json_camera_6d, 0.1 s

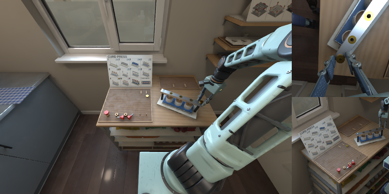R 388 27 671, 0 65 76, -37 -70 60, 34. Base. Camera 1561, 0 -65 -76
{"arm": {"position": [0.388, 0.027, 0.671], "rotation": [-0.928, 0.283, -0.243, -0.373, -0.705, 0.603], "gripper": 0.034}, "base": [0.000, 0.000, 0.000]}

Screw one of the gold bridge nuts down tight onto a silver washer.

{"arm": {"position": [0.388, 0.027, 0.671], "rotation": [-0.929, 0.282, -0.242, -0.371, -0.706, 0.604], "gripper": 0.015}, "base": [0.000, 0.000, 0.000]}
